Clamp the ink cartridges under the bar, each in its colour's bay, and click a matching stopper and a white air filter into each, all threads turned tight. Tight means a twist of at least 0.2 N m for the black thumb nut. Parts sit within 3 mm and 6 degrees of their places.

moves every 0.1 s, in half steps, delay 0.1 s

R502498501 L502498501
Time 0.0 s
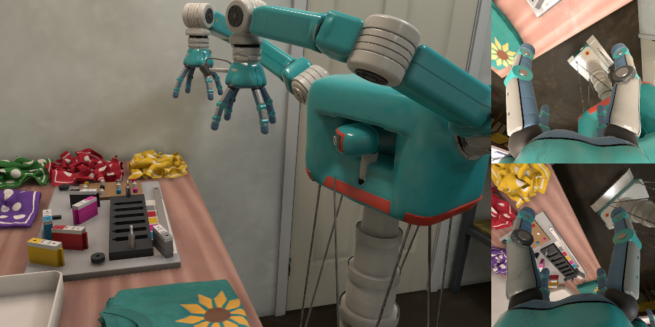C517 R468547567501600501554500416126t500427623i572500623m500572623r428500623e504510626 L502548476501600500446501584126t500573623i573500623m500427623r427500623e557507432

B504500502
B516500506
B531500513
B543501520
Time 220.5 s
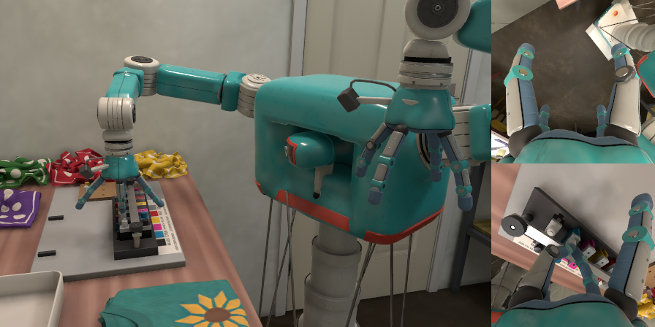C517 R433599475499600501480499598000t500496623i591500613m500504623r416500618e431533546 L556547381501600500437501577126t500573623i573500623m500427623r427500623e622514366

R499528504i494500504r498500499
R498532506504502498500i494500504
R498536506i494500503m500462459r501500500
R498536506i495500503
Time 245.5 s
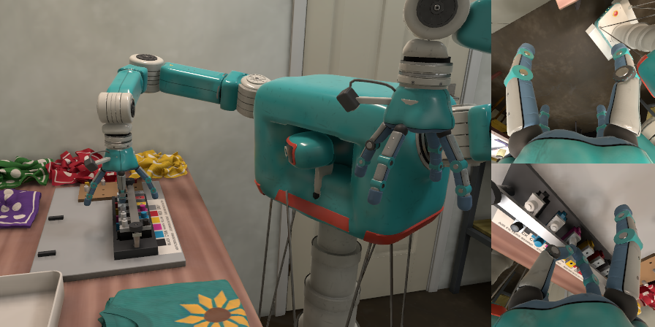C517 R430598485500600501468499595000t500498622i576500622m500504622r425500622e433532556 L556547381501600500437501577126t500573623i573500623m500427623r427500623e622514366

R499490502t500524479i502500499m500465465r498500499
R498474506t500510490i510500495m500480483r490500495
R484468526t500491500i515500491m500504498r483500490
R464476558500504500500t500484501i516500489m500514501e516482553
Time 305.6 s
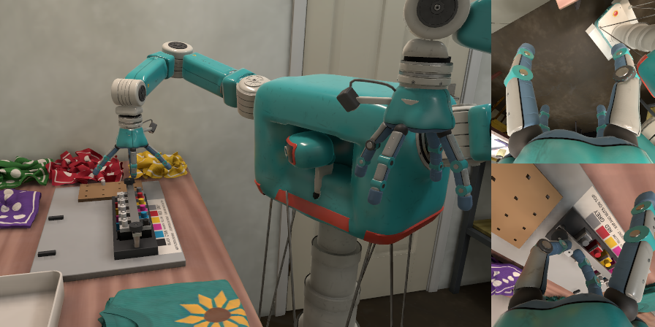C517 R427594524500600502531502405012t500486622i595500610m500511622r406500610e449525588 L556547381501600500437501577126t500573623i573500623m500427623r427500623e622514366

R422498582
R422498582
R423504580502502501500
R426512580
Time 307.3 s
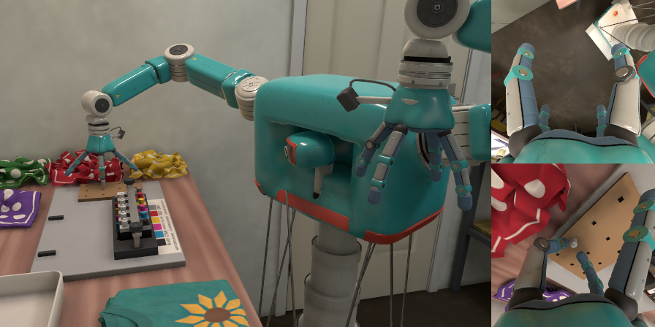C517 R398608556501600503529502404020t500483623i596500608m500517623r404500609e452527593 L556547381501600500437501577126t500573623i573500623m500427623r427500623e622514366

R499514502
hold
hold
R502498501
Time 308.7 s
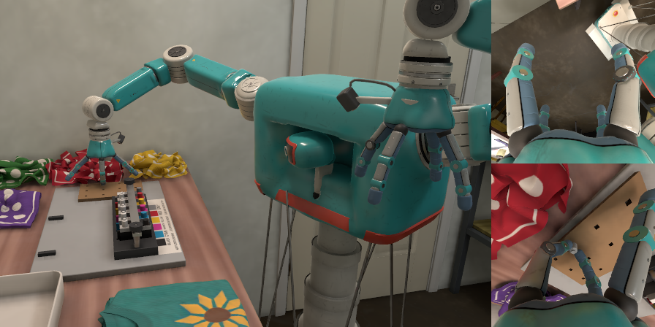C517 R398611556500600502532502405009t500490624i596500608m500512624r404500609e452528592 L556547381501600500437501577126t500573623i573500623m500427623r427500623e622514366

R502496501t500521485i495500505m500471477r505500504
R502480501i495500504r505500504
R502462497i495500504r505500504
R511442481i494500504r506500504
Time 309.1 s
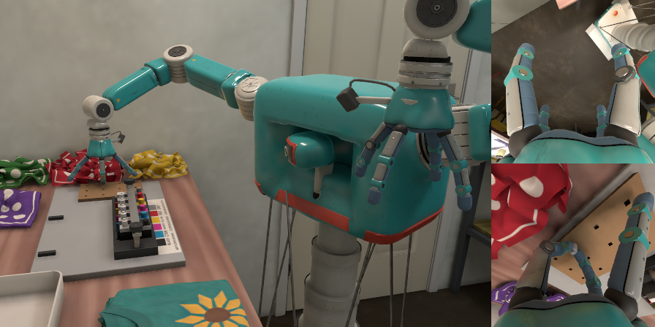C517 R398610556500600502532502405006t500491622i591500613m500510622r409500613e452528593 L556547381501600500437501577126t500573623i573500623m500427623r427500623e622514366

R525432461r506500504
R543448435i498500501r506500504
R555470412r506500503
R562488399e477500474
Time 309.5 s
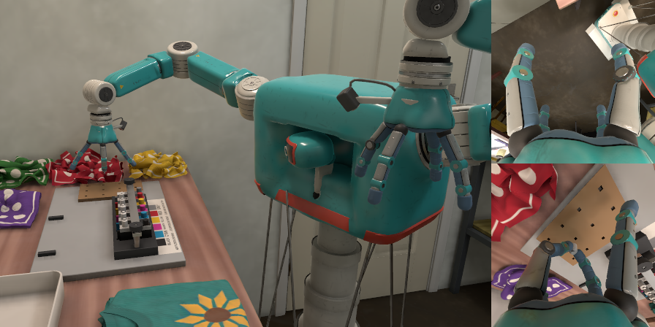C517 R403598548500600502532502405006t500491622i582500619m500510622r416500618e454525593 L556547381501600500437501577126t500573623i573500623m500427623r427500623e622514366

R565496399
R563498400r504500502
R558500411
R544504431
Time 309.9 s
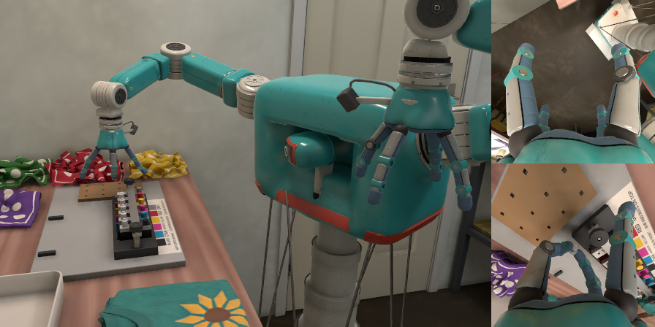C517 R416597526499600502532503405006t500491622i581500620m500510622r421500620e448526587 L556547381501600500437501577126t500573623i573500623m500427623r427500623e622514366

R528506456
R513504482
R503500495
hold
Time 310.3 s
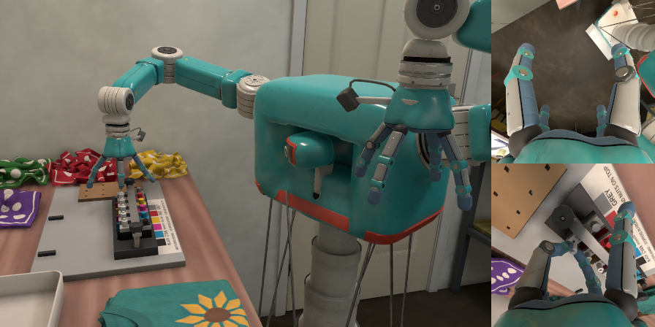C517 R422599515499600502532502405006t500491622i581500620m500510622r424500622e443528581 L556547381501600500437501577126t500573623i573500623m500427623r427500623e622514366

hold
R502504501
R502510501
R502512501
R502510501502500501500
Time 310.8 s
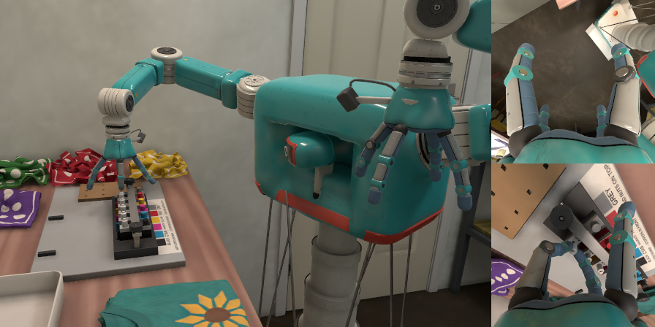C517 R422600515499600502532502405006t500491622i581500620m500510622r424500622e443528581 L556547381501600500437501577126t500573623i573500623m500427623r427500623e622514366

R502506501
hold
hold
hold
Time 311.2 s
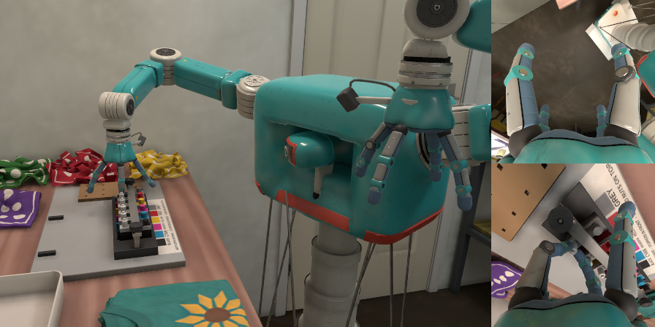C517 R422602515499600503532503405006t500491622i581500620m500510622r424500622e442529580 L556547381501600500437501577126t500573623i573500623m500427623r427500623e622514366

Rt500511494i502500499m500484491
Rt500501500i501500500m500499500
R500498500t500499500m500501500
Rt500498499m500502499
Rt500497499i499500500m500503499
Rt500495500i504500497m500504500r494500497
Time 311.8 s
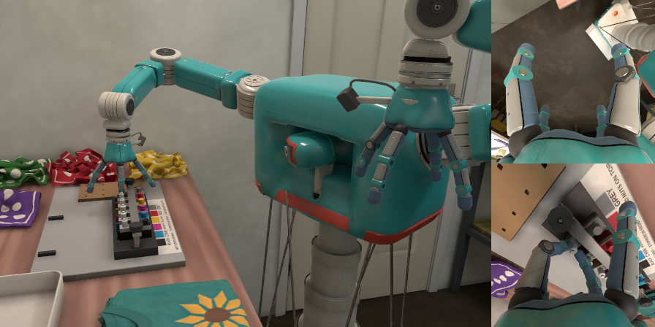C517 R422602515499600503532503405010t500488623i581500620m500512623r424500622e442529580 L556547381501600500437501577126t500573623i573500623m500427623r427500623e622514366

Ri510500493m500504501r488500493
Ri511500492m500503501r486500492
Rt500498500i510500492r489500493
Ri507500494r491500493
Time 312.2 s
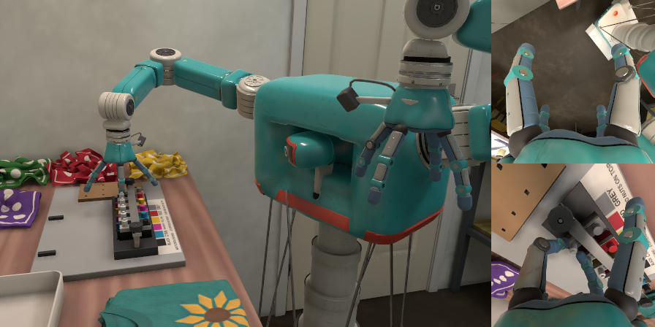C517 R422602515499600503532503405019t500484623i588500615m500516623r414500616e442529580 L556547381501600500437501577126t500573623i573500623m500427623r427500623e622514366

R502492501i505500496m500501500
R502484501
R499480502r497500497
R499478502498500499500
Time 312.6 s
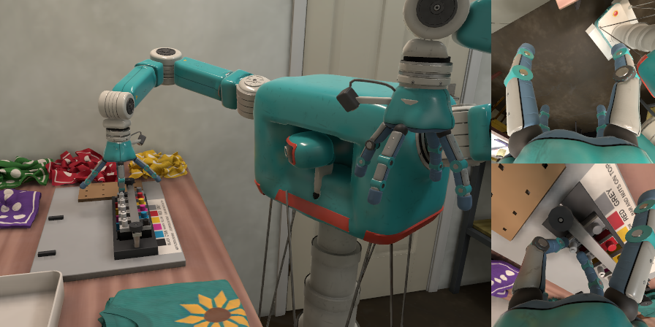C517 R422601515499600503532503405021t500482623i596500609m500517623r407500612e443529580 L556547381501600500437501577126t500573623i573500623m500427623r427500623e622514366

R500482500
hold
hold
hold
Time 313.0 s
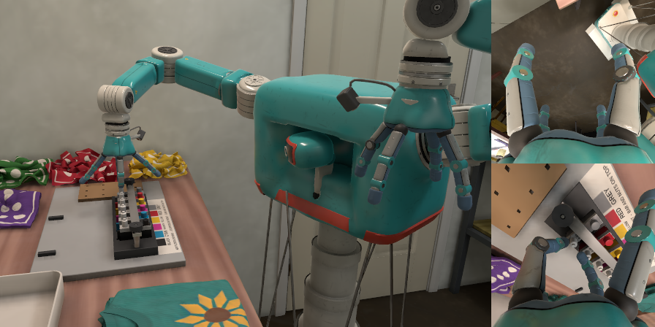C517 R422598515499600502532502405021t500482623i596500609m500517623r407500612e443528581 L556547381501600500437501577126t500573623i573500623m500427623r427500623e622514366

R502498501t500504500m500495500
hold
R502498501501500498500t500504500m500495500
Rt500504501m500495500
Rt500504501m500495500
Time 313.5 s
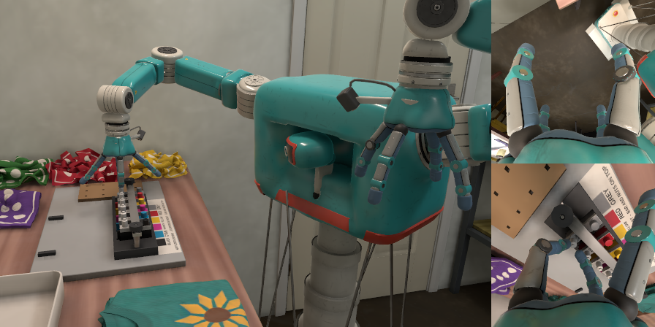C517 R422598515500600502532502405012t500487623i596500609m500513623r407500612e443528581 L556547381501600500437501577126t500573623i573500623m500427623r427500623e622514366

Rt500505500m500495500
R502498501t500506500m500494500
R502500501t500506500m500494500
R502502501t500505500
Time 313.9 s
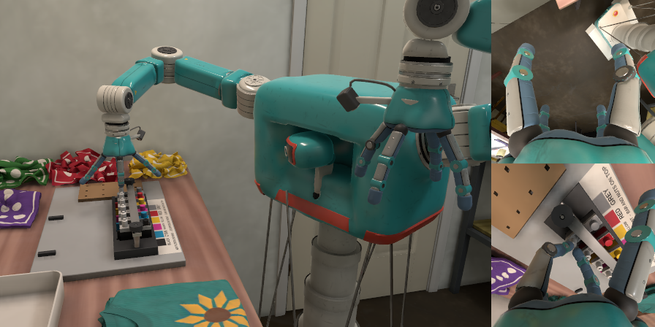C517 R422598515500600502532502405001t500493624i596500609m500507624r407500612e443528581 L556547381501600500437501577126t500573623i573500623m500427623r427500623e622514366

R502502501t500509495i499500501m500487492r497500498
R502504501t500518488i495500504m500474481r499500499
R500506503t500519486m500472478r503500503
R500510503t500529474i495500504m500461458r505500504
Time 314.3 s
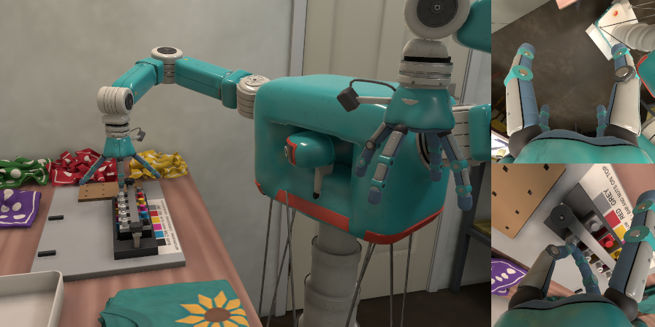C517 R422599515500600502532502405000t500496623i594500611m500504623r407500611e443528581 L556547381501600500437501577126t500573623i573500623m500427623r427500623e622514366

R499516504501500498500t500529473i495500504m500460456r505500504
R501522506t500529474i495500504r505500504
R500528507i494500504r505500504
R500532507504500498500i494500504
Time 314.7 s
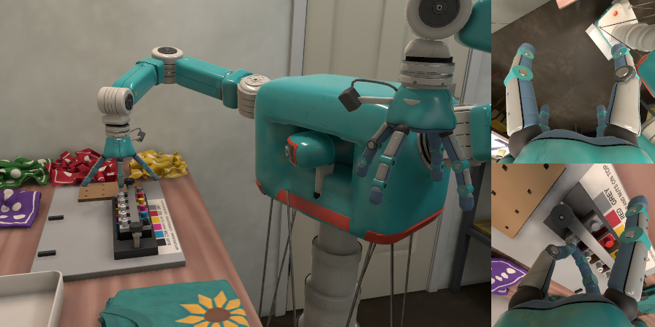C517 R422599515499600502532502405000t500497622i588500615m500504623r412500616e443528580 L556547381501600500437500577126t500573623i573500623m500427623r427500623e622514366

R500536507i494500504
R499536509503500495500i494500503
Rm500461457
Ri497500502
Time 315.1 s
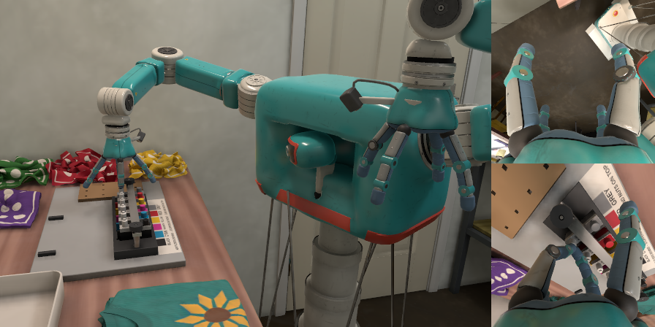C517 R422599515500600502532502405000t500497622i580500620m500504623r415500618e443529580 L557547381501600500437500577126t500573623i573500623m500427623r427500623e622514366

Ri496500502
R500532507
R501512506501500498500i499500500
R500492503500500500500i499500500
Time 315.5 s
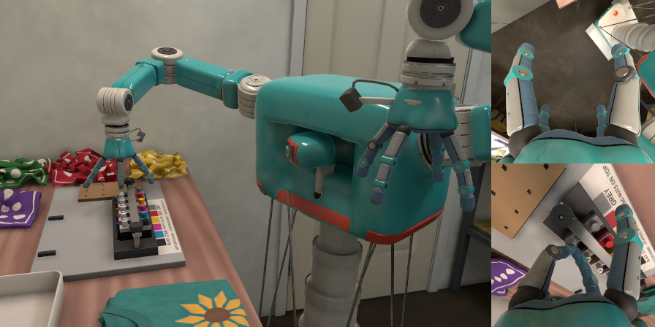C517 R422599515500600503532502405000t500497622i576500622m500504623r415500618e443529580 L556547381501600500437500577126t500573623i573500623m500427623r427500623e622514366

R500488503i499500500
hold
hold
hold
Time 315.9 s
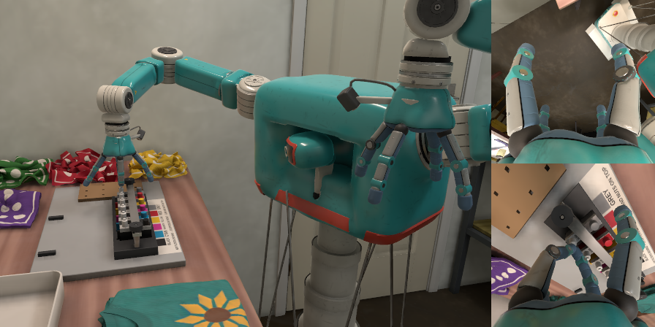C517 R422598515500600503532502405000t500497622i575500622m500504623r415500618e443528581 L556547381501600500437501577126t500573623i573500623m500427623r427500623e622514366

R500480500t500528475m500461458
R502456504t500517485i506500498m500472474r497500498
R502424518t500493497i514500492m500498493r495500496
R504404540t500477501i515500491m500523500r490500492
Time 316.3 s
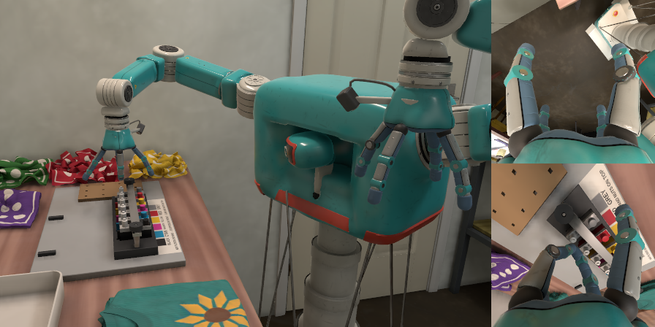C517 R422592516500600503532502405000t500496622i579500620m500503622r414500617e444527581 L556547381501600500437501577126t500573623i573500623m500427623r427500623e622514366

R508408572500500503500t500478501m500527502
R511422599t500481502i510500492r492500493
R510432610r494500495
R510442603
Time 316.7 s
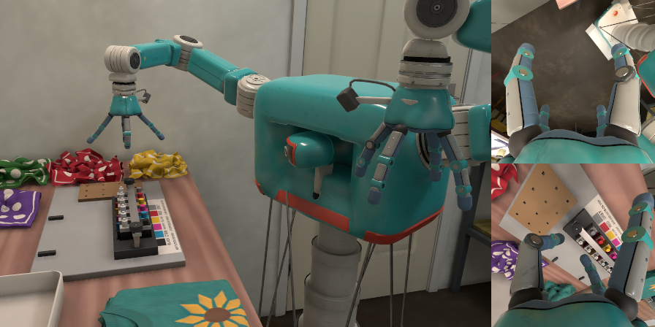C517 R424573532499600502532503405041t500472623i593500611m500527623r408500612e455520593 L556547381501600500437501577126t500573623i573500623m500427623r427500623e622514366

R506458578t500499500m500501500r497500497
R504472550r498500498
R503486524t500501500
hold
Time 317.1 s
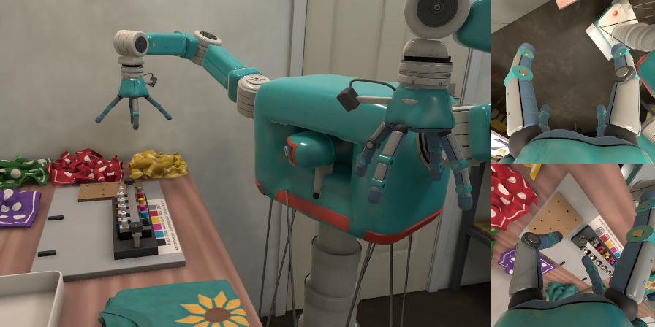C517 R425565547499600502532502405046t500470623i596500608m500529623r404500609e469517603 L556547381501600500437501577126t500573623i573500623m500427623r427500623e622514366

hold
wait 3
R501498498
hold
hold
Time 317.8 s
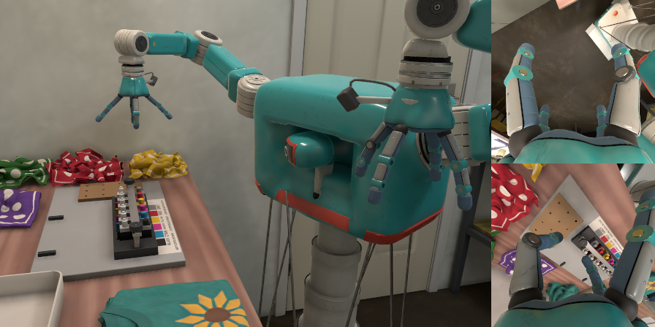C517 R426565547499600503532503405045t500471623i596500608m500529623r404500609e469517603 L556547381501600500437501577126t500573623i573500623m500427623r427500623e622514366

hold
hold
hold
hold
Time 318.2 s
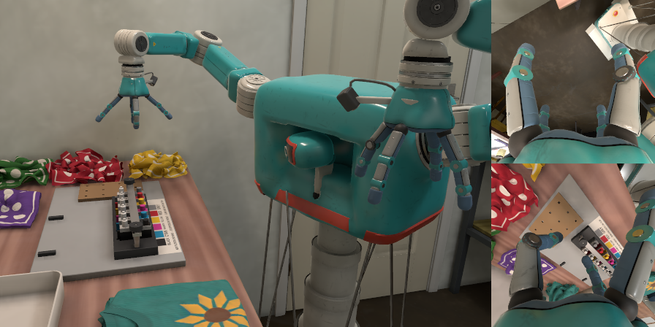C517 R426565547499600503532503405045t500471623i596500608m500529623r404500609e469517603 L556547381501600500437501577126t500573623i573500623m500427623r427500623e622514366

hold
hold
hold
hold
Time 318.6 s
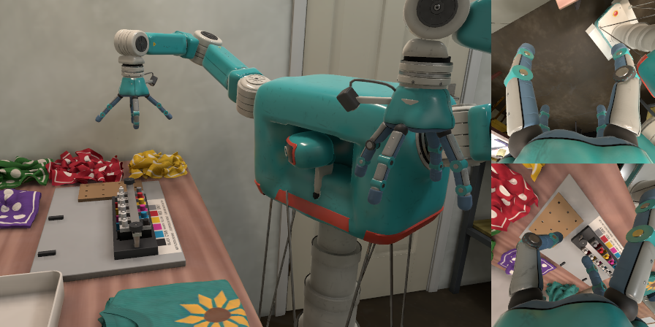C517 R426565547499600503532503405045t500471623i596500608m500529623r404500609e469517603 L556547381501600500437501577126t500573623i573500623m500427623r427500623e622514366

done
